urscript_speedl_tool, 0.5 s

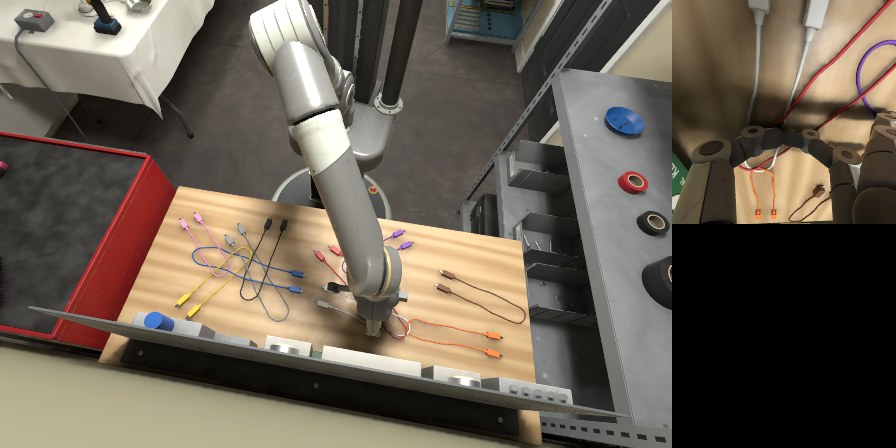R 131 810 191, 18 98 1, 20 -4 98, 0, tips 0 -12 158, 30 120 161, 0 6 161, -30 120 161. Base. Camera 1666, 3 89 46, 100 -3 0

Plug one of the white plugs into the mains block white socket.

speedl(in_tool([-0.076, 0.022, -0.087, 0.00, 0.00, 0.00]), a=5)
rq_move(255)
set_thumb([0.000, 0.012, -0.012])
set_index([0.000, -0.020, 0.016])
set_middle([0.000, -0.019, -0.022])
set_ring([0.000, -0.026, 0.019])
set_base([0.000, 0.000, 0.000])
